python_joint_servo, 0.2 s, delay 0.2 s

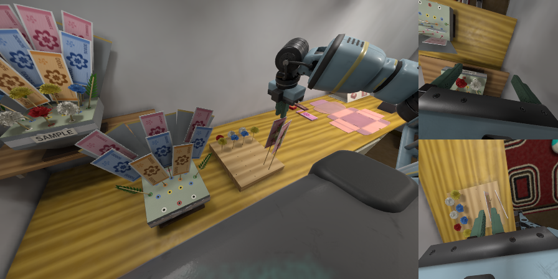R joints 137 72 -120 102 -90 102 115, 397 -498 366, 1 -25 -97, -100 -1 0, 14. L joints 138 35 -107 53 -68 115 -162, 500 359 571, 0 1 -100, 1 100 1, 110. Torso joints 517. Base. Head -26 41. Camera 87 -37 650, 68 -33 -66, -43 -90 0
right.servo_j([2.398, 1.255, -2.094, 1.778, -1.578, 1.782, 1.999])
right.gripper.move(0.014)
left.servo_j([2.400, 0.602, -1.866, 0.921, -1.185, 2.010, -2.832])
left.gripper.move(0.110)
torso.move(0.517)
base.move(0.000, 0.000, 0.000)
head.move(-0.449, 0.720)

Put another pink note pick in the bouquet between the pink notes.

right.servo_j([2.385, 1.259, -2.096, 1.779, -1.587, 1.770, 1.996])
head.move(-0.448, 0.720)
